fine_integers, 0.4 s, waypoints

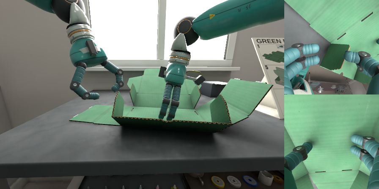R 530 -33 20, -2 21 -98, -100 5 3, 70, tips 0 -45 144, 12 43 145, -12 43 145. L 476 133 80, -5 -35 -93, 69 -69 22, 40, tips 0 29 130, 12 -28 130, -12 -28 130. Base. Camera 188 8 153, 97 9 -23, 9 -100 0
52981,-3269,1972,-20646,21803,2445,7040,0,-4460,14418,1151,4293,14521,-1152,4289,14519,47583,13283,7982,26135,10396,-2539,4013,0,2924,12955,1152,-2808,13042,-1151,-2792,13040,0,0,0

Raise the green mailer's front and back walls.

52993,-3363,254,-20506,21691,2167,7225,0,-4524,14454,1151,4384,14722,-1151,4338,14595,48989,14787,6132,21483,14949,-3965,3981,0,2869,12920,1151,-2736,13043,-1151,-2830,13029,-2,4,1
